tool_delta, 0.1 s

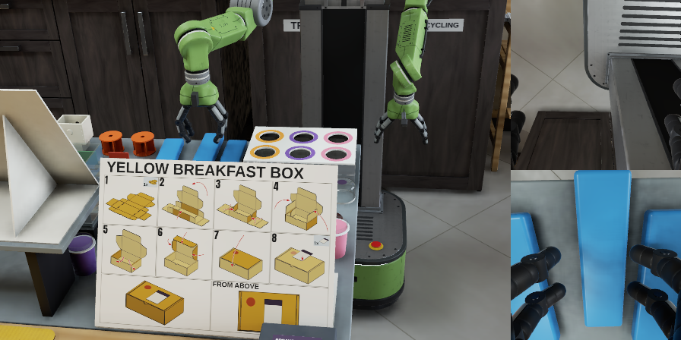R -174 768 1540, 0 100 0, 99 0 -15, 58, tips 18 -37 147, 18 37 147, -18 37 147, -18 -37 147. L 403 974 1876, 4 97 25, -99 0 17, 126, tips 18 74 147, 18 -74 147, -18 -74 147, -18 74 147. Base. Camera 1604, -3 50 87, 100 5 0

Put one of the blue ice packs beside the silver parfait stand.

R517502501500500500501t500500500i500501500m500501500r500499500 L500500500 B500500500
